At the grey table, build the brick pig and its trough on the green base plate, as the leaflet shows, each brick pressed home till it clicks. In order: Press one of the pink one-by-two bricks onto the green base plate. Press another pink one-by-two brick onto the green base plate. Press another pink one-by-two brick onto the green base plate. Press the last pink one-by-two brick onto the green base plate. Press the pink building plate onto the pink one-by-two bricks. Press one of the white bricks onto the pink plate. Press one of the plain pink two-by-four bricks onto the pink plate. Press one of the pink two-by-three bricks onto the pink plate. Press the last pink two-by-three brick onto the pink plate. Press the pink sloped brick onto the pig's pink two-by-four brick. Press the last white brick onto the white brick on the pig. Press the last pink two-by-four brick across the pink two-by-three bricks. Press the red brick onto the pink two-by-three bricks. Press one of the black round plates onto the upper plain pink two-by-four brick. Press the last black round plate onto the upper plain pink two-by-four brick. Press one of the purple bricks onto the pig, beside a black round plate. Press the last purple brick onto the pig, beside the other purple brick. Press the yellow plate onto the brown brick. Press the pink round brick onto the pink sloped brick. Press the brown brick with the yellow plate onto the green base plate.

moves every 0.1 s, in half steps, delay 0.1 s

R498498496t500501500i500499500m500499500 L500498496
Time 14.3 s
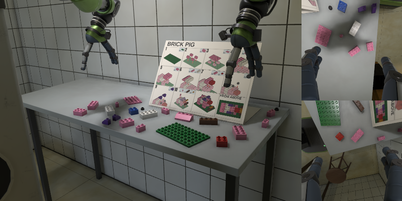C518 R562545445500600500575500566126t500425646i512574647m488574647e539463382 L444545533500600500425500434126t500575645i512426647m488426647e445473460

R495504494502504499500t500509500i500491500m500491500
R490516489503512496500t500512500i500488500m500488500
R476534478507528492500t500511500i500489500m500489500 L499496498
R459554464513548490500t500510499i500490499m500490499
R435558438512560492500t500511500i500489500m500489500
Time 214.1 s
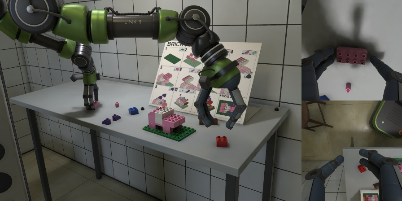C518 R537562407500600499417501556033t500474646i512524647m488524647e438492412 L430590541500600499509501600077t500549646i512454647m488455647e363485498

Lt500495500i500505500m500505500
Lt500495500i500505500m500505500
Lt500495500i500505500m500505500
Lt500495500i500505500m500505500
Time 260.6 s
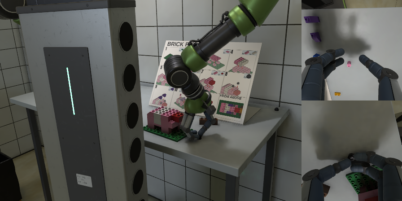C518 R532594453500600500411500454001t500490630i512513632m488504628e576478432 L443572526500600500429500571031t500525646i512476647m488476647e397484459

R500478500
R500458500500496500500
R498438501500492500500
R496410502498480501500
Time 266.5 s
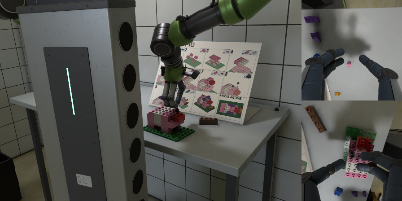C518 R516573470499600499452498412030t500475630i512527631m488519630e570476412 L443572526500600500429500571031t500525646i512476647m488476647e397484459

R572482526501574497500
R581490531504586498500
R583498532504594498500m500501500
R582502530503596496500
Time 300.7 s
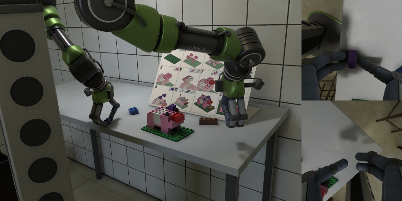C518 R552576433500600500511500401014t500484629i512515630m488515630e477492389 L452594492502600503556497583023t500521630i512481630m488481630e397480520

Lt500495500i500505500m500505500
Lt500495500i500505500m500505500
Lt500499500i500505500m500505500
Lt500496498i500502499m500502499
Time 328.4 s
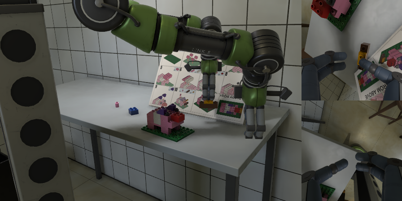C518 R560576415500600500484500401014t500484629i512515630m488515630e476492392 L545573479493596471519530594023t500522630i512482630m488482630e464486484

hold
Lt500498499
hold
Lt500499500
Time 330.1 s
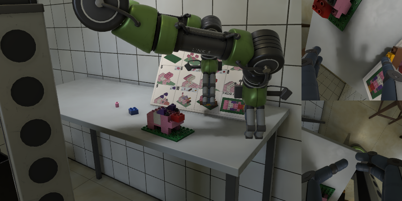C518 R560576415500600500484500401014t500484629i512515630m488515630e476492392 L545572478493595471519530594126t500576645i512426647m488427647e464486484

Lt500502499
Lt500501500
L493500503t500498501i500506500m500506500
L483500510500496500500i500512500m500511500
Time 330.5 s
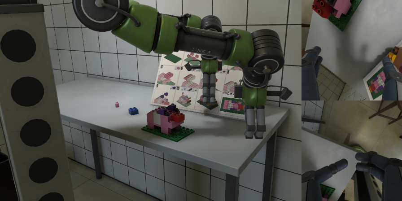C518 R560576415500600500484500401014t500484629i512515630m488515630e476492392 L545572479493595471518530594126t500578644i512426647m488427647e464486484

L466502522502490499500t500498501m500510500
L440504541504478498500t500499500i500510499m500510499
L413506559506468499500t500499500i500510499m500510499
L385508576506456499500i500511500m500510500
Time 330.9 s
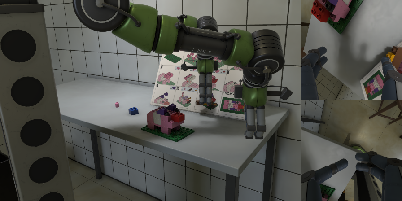C518 R560577415500600500484500401014t500484629i512515630m488515630e476492392 L541573481495596471514529595120t500576646i512439647m488439647e459488485

L369510588509446500500i500512500m500511500
L359510595509436500500i500512500m500512500
L357510596512432501500i500512500m500511500
L357510596512428503500i500512500m500511500
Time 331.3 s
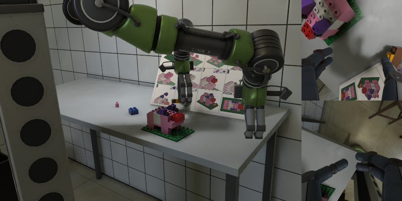C518 R560576415500600500484500401014t500484629i512515630m488515630e476492392 L522574494502597475488525596105t500575645i512453647m488452647e440492487

L359510595513426505500i500512500m500512500
L358510593511426506500i500512500m500512500
L358510593510426506500t500498501i500499500m500500499
L359512595511426508500t500493502i500500499m500500499
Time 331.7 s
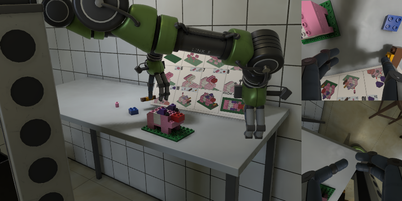C518 R560576415500600500484500401014t500484629i512515630m488515630e476492392 L500576510509598483450519585091t500575645i512467647m488466647e423492485

L359512595511428508500t500487504i500503499m500503499
L359512595509432509500t500483504i500509498m500508498
L364510591509438509500t500487503m500507499
L374510584506446508500
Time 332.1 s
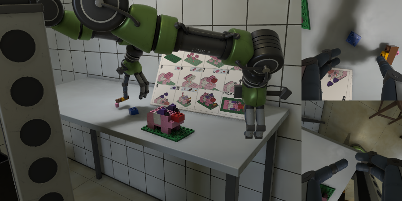C518 R560576415500600500484500401014t500484629i512515630m488515630e476492392 L477578525511599492420514559077t500563649i512470646m488469646e416491478

L394508572505458506500t500497501i500501500
L422506554503470505500
L446504536503482505500
hold
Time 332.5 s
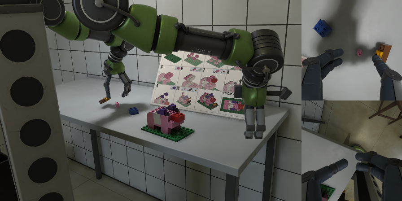C518 R560576415500600500484500401014t500484629i512515630m488515630e476492392 L459579537509600496407510536065t500556651i512474645m488473645e418491472

hold
hold
L498500501
hold
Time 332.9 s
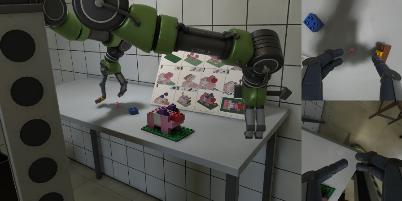C518 R560576415500600500484500401014t500484629i512515630m488515630e476492392 L455580539507600497406508533065t500556651i512474645m488473645e419491472

hold
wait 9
L500512500
L498526501t500506499i500497501m500496501
L498542501t500503499i500498500m500498500
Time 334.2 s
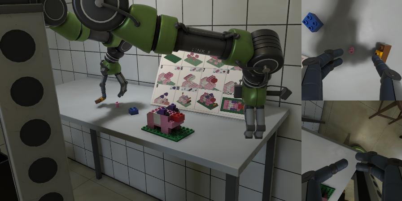C518 R560576415500600500484500401014t500484629i512515630m488515630e476492392 L456581540507600497406508533065t500556651i512474645m488473645e419491472

L498550501i500499500m500499500
L499548498t500499500
L499540498
L499526498
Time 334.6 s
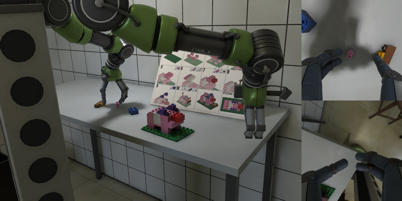C518 R560576415500600500484500401014t500484629i512515630m488515630e476492392 L455587540506600498406507533070t500559650i512472645m488471645e421491475

hold
hold
hold
hold
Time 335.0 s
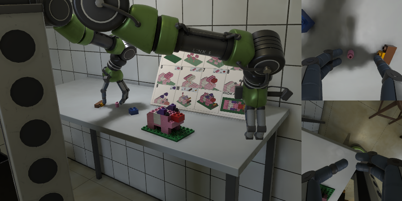C518 R560577415500600501484501401014t500484629i512515630m488515630e476492392 L456588540503600500405503532070t500559650i512472645m488471645e422491477

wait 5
Lt500501500i500499500m500499500
hold
Lt500500501i500500501m500500501
Li500501500m500501500
Li500501500m500501500
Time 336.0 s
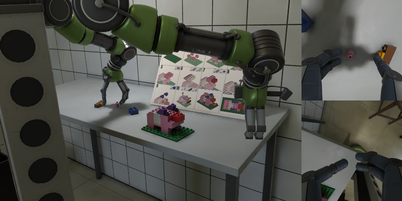C518 R560577415500600501484501401014t500484629i512515630m488515630e476492392 L456588540503600500405502532071t500559650i512472645m488470645e422492477

hold
hold
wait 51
Lt500499500
hold
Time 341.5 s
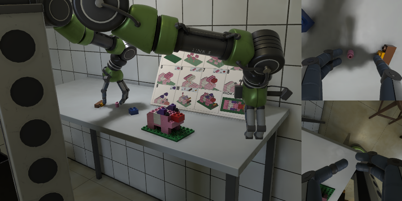C518 R560576415500600501484501401014t500484629i512515630m488515630e476492392 L456588540502600500405502532070t500559651i512472645m488471645e422492477

hold
hold
hold
Lt500503499i500498500m500498500
Lt500501500i500499500m500499500
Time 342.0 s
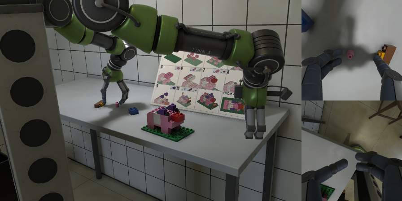C518 R560576415500600501484501401014t500484629i512515630m488515630e476492392 L456588540503600500405502532070t500559650i512472645m488471645e422492477

Lt500500501i500501500m500501500
Lt500499501i500501500m500501500
hold
hold
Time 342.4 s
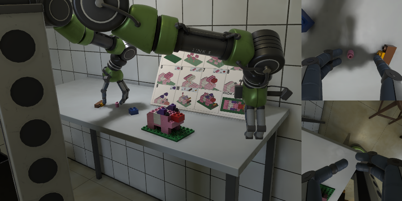C518 R560577415500600501484501401014t500484629i512515630m488515630e476492392 L456588540503600500405503532070t500559650i512472645m488471645e422492477

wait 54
Lt500503499i500498500m500498500
L495516498t500501500i500499500m500499500
L495512498t500499500i500501500m500501500
L495508498i500501500m500501500
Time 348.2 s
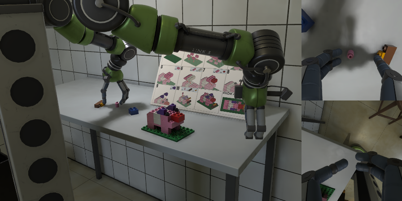C518 R560577415500600501484501401014t500484629i512515630m488515630e476492392 L456588540503600500405503532071t500559650i512471645m488470646e422492477

L495500498
L495490498
L495476498
L497462499
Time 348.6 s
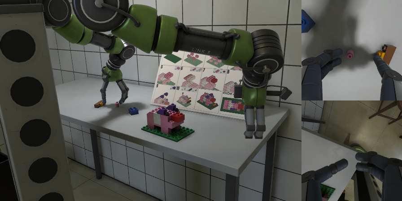C518 R560576415500600500484500401014t500484629i512515630m488515630e476492392 L455587540505600498406506533070t500559650i512472645m488471645e421492476

L500458500
L499464498
L499478498
hold
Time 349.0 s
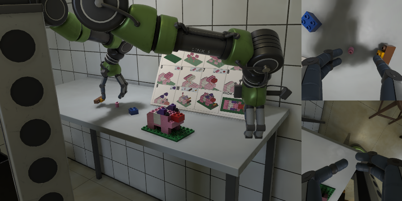C518 R560576415500600500484500401014t500484629i512515630m488515630e476492392 L455581540507600498406507533069t500558650i512472645m488471645e419491473

hold
hold
hold
hold
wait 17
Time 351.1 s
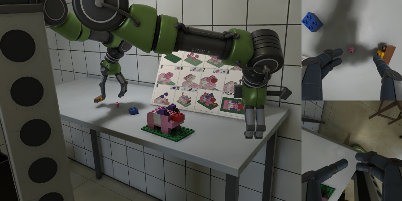C518 R560576415500600500484500401014t500484629i512515630m488515630e476492392 L455580540507600497406508533069t500558650i512472645m488471645e419491472

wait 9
L497500499
L497510499t500503499i500498500m500498500
L497524499t500501500i500499500m500499500
L500540500t500500501i500501500m500501500
L500548500t500499501i500501500m500501500
L499548498
